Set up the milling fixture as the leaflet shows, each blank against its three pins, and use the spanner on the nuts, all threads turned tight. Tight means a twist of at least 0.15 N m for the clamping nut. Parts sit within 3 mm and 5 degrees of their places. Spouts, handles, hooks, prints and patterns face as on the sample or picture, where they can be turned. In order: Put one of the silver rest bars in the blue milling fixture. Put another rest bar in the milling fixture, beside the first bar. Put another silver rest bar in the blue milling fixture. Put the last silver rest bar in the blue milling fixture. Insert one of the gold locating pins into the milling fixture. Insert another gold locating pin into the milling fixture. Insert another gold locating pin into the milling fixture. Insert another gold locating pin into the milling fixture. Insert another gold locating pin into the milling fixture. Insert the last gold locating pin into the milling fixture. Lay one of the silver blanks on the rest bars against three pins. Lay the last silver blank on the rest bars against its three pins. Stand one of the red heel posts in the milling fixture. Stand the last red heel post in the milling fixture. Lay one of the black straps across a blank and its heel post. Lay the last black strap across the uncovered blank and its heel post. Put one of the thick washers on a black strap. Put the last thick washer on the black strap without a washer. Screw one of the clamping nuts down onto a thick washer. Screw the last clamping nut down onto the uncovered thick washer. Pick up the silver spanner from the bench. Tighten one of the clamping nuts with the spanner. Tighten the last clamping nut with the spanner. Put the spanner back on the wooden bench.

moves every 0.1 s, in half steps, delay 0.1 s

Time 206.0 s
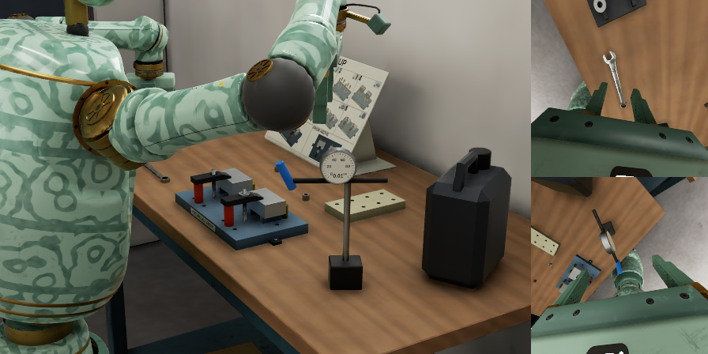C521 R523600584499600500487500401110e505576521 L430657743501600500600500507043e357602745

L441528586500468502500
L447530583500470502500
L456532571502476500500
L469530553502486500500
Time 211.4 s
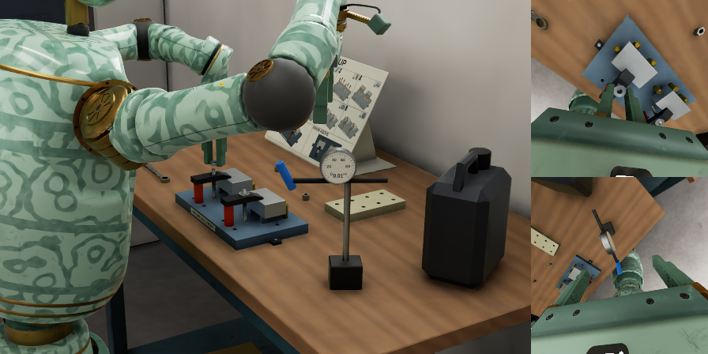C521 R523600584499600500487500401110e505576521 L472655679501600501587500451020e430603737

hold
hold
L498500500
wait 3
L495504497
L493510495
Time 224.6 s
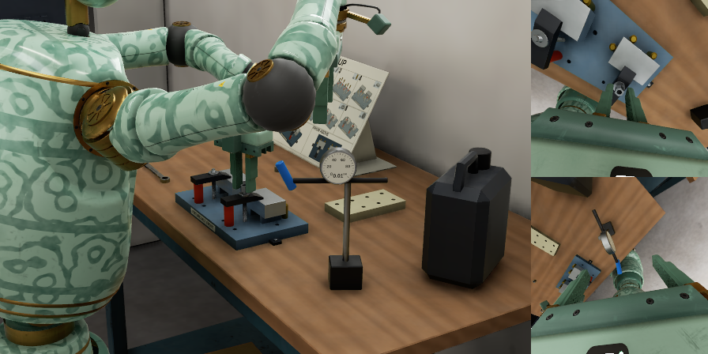C521 R523600584499600500487500401110e505576521 L488657649500600500585500447022e454599712

L498498500500390500500
L498498500500390500500
L500498500500390500500
L500498500500390500500
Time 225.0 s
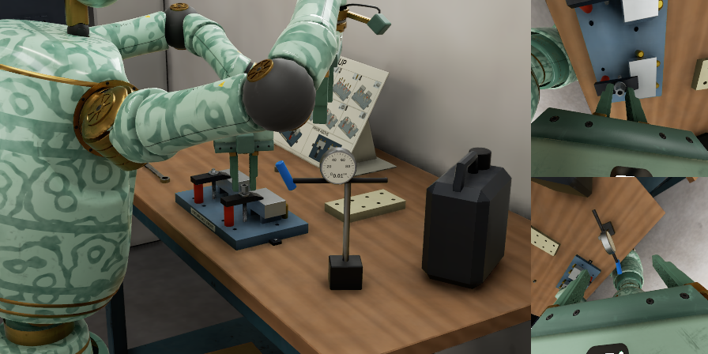C521 R523600584499600500487500401110e505576521 L488657649500600500597499524022e453590711

L500498500500390500500
L498498500500390500500
L498498500500390500500
L498498500500390500500
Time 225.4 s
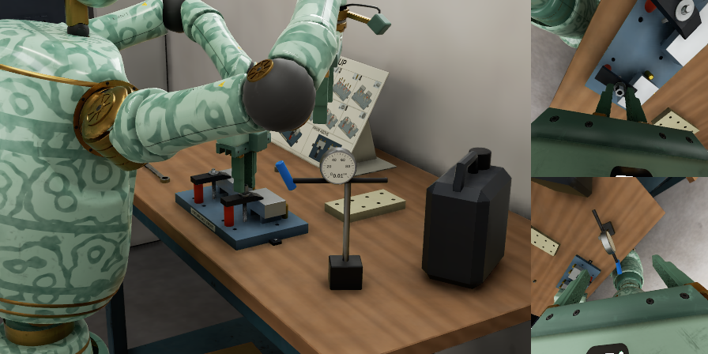C521 R523600584499600500487500401110e505576521 L488657649500600500550500587022e453580708

L500498500500388498500
L500498500500388498500
L500498500498390500500
L500498500498398500500
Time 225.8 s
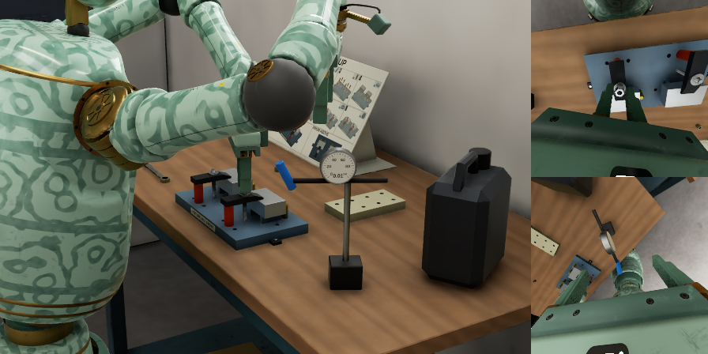C521 R523600584499600500487500401110e505576521 L488657649500600500471500596022e452571703

L500500500500434500500
hold
L498498500
L498498500500502500477
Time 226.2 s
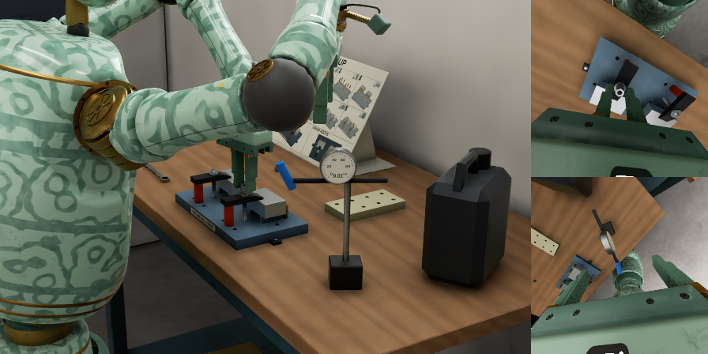C521 R523600584499600500487500401110e505576521 L488657649500600499429500571022e451566699

hold
L500500500500500500500
L498500500
hold
hold
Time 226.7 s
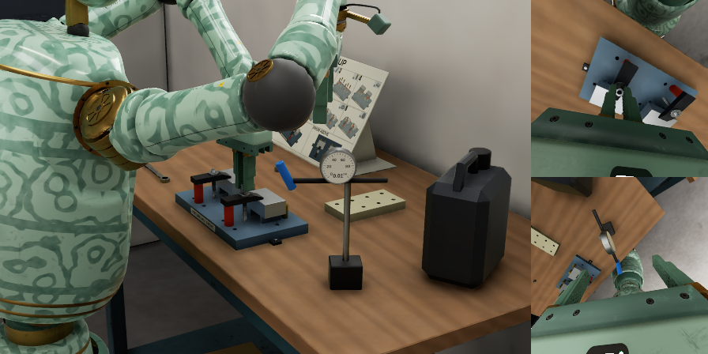C521 R523600584499600500487500401110e505576521 L488657649500600499429500571012e451566699

L498500500500546500500
L498500498500592500500
L498500498500614500500
L498500498500616500500
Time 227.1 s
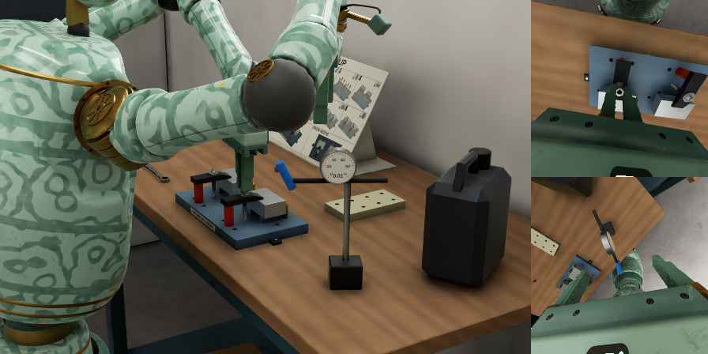C521 R523600584499600500487500401110e505576521 L489657649500600500464500593012e451569702

L498500498500616500500
L498500498500616500500
L498500498500614500500
L498500498500614500500
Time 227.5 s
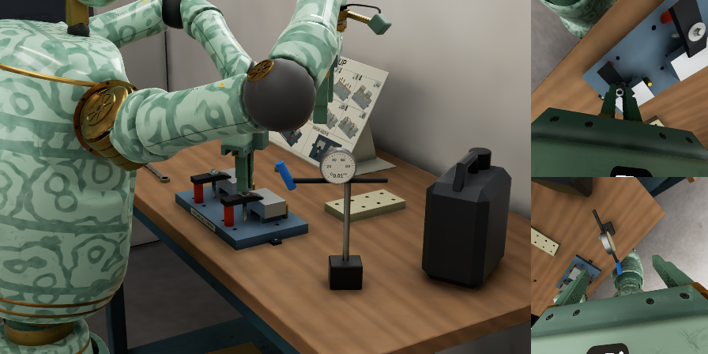C521 R523600584499600500487500401110e505576521 L489657649500600500546500589012e453579708

L498500498500616500500
L498500498500616500500
L498500498500614500500
L498502498500614500500
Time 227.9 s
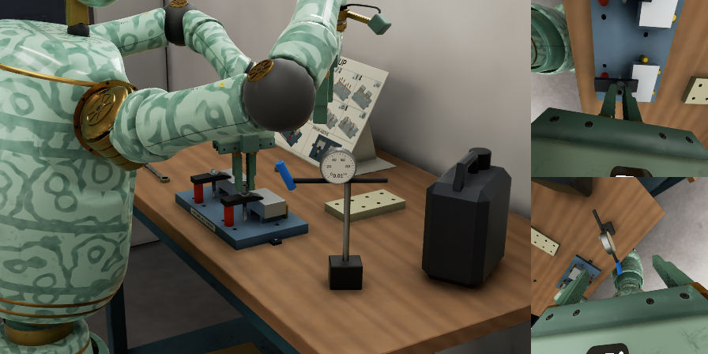C521 R523600584499600500487500401110e505576521 L489657649501600500596499526012e453589711

L498502498500614500500
L498502498500616500500
L498502498500616500500e499552504
L498502498500614500500
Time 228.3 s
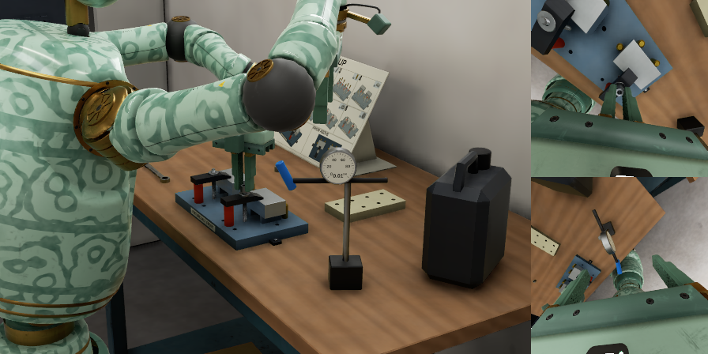C521 R523600584499600500487500401110e505576521 L488657649501600500584499446012e453598713

L498502498500614500500
L497502496500614500500
L497502496500614500500e499550494
L497502496500616500500
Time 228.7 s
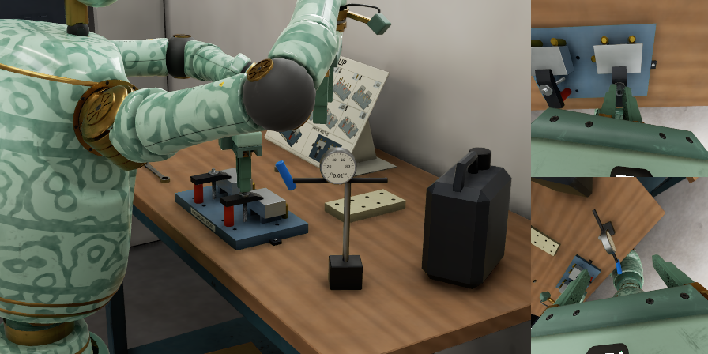C521 R523600585499600500487500401110e505576521 L488657649501600500517500402012e453607713

L497502496500616500500
L497502496500614500500
L497502496500614500500e497548484
L497500494500608502500
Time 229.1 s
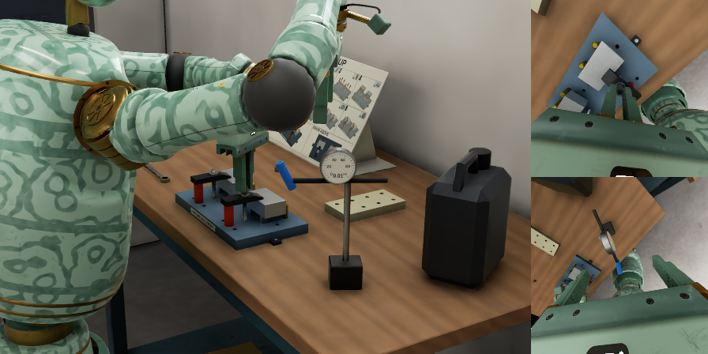C521 R523600585499600500487500401110e505576521 L488657650501600500439500421012e453616712

L497500494500570500500
hold
L497500494498504500500
hold
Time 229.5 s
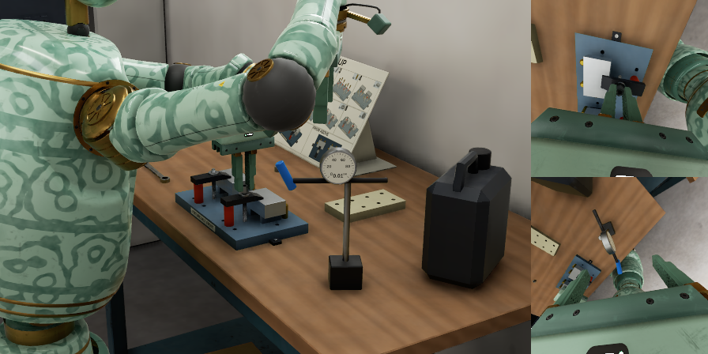C521 R523600585499600500487500401110e505576521 L489657650501600500412501452012e452622710

hold
L497500494498500500510
hold
hold
hold
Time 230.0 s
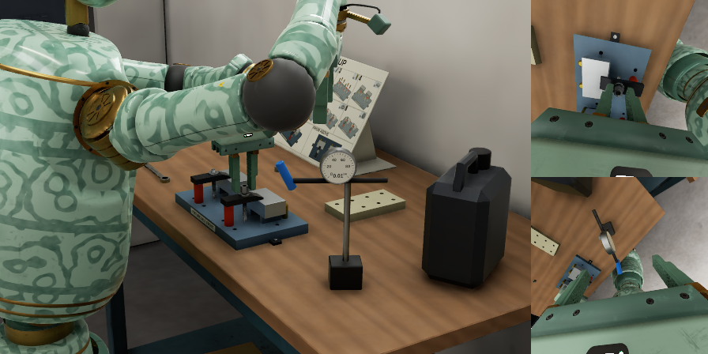C521 R523600584499600500487500401110e505576521 L488657649501600499412500453022e452622709

L500500500500492500500
L500500500500456500500
L498500500500418500500
L498498500500400500500e502466510
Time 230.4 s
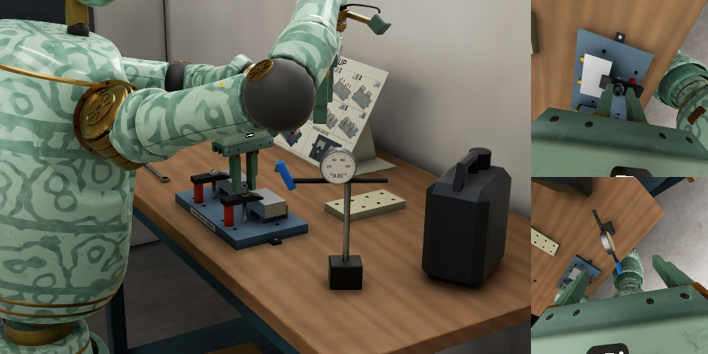C521 R523600584499600500487500401110e505576521 L488658649501600499424500435022e452621710

L500498500500396500500
L500500500500396500500
L500500500500396500500
L498498500500396500500
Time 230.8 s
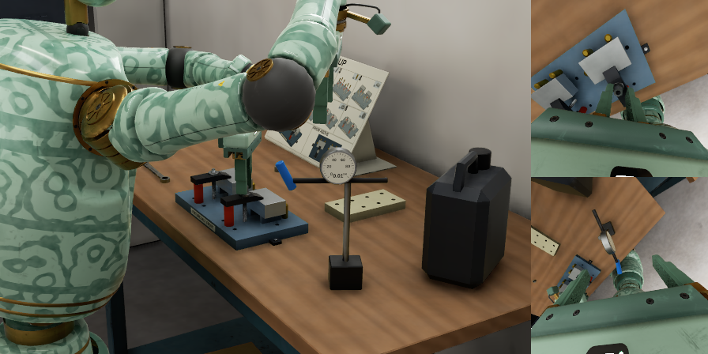C521 R523600584499600500487500401110e505575521 L488658649501600500489500401022e453613712

L498498500500396500500e501464506
L500498500500396500500
L500498500500394500500
L500498500500394500500
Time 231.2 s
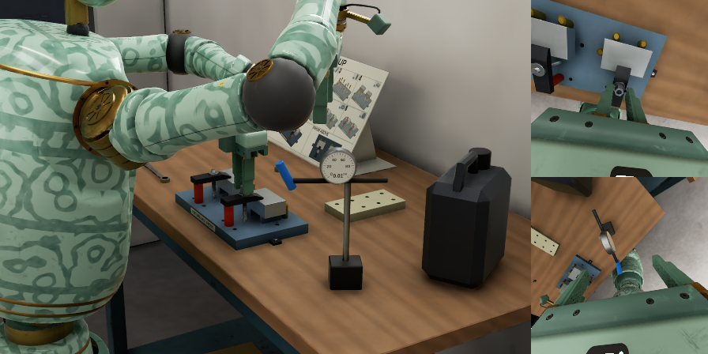C521 R523600584499600500487500401110e505576521 L488658649501600500560500420022e453605713

L498500500500396500500
L498500500500396500500
L500498502500396500500
L500498500500396500500e499466496
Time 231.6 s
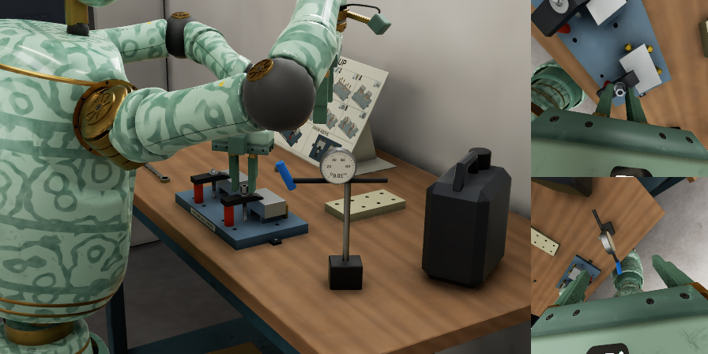C521 R523600584499600500487500401110e505576521 L488658649500600500599500485022e454596712

L498498500500396500500
L498500500500396500500
L500498500500396500500
L500498500500396500500
